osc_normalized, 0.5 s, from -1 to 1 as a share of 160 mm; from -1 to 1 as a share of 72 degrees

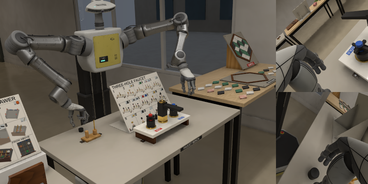R 291 -378 58, 0 1 -100, 11 99 0, 49, tips 13 17 134, 26 83 136, 7 82 135, -11 43 71. L 640 213 172, 0 0 -100, -97 26 0, 46, tips 14 -20 134, 26 -82 136, 7 -82 135, -11 -44 71. Base. Camera 1692 -1121 717, -72 63 -30, 67 74 -6

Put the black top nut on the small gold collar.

[0.005, 0.025, -0.048, 0.000, 0.000, 0.000, 0.17, -0.002, 0.016, -0.003, 0.000, -0.021, -0.003, 0.003, -0.005, -0.001, 0.000, 0.000, 0.000, 0.000, 0.000, 0.000, 0.000, 0.000, 0.000, 0.10, 0.000, 0.000, 0.000, 0.000, 0.000, 0.000, 0.000, 0.000, 0.000, 0.000, 0.000, 0.000, 0.000, 0.000, 0.000]
